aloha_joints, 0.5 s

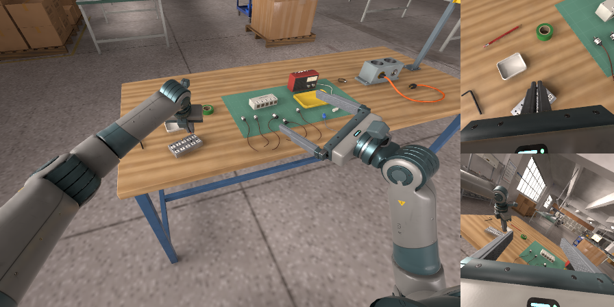R joints 2 28 24 144 -126 61 -25, 555 -326 273, 93 36 -7, 36 -85 39, 128. L joints 68 4 -65 63 42 -76 -141, 833 -34 55, 48 -11 -87, -23 -97 0, 5. Torso joints 696. Camera 134 -22 603, 68 -17 -71, -24 -97 0
[1.195, 0.071, -1.139, 1.093, 0.727, -1.321, -2.467, 0.04, 0.038, 0.495, 0.418, 2.505, -2.200, 1.072, -0.434, 1.00, 0.696]

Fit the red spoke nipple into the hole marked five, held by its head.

[1.189, 0.057, -1.144, 1.062, 0.717, -1.293, -2.472, 0.00, 0.038, 0.496, 0.418, 2.505, -2.199, 1.072, -0.435, 1.00, 0.696]
